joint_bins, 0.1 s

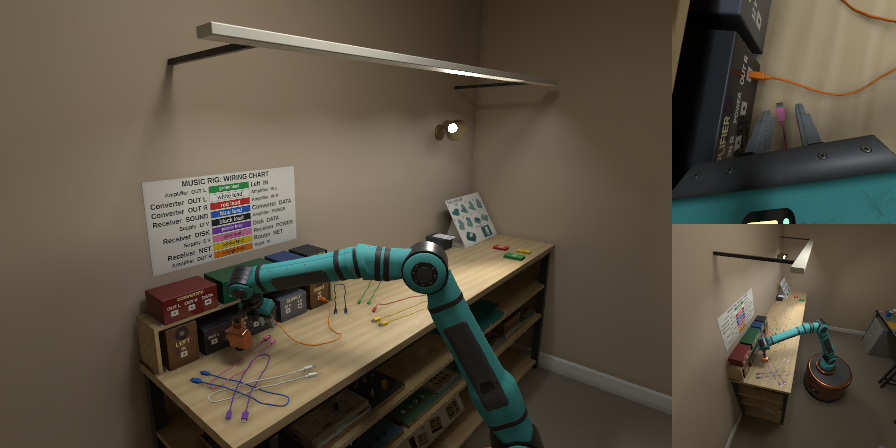R joints -21 23 81 -32 83 -74, 850 175 68, 10 -52 -85, -98 -19 0, 32. Camera -101 1122 733, 55 -80 -24, -82 -57 -1

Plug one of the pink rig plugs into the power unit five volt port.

128 129 128 128 127 128 74
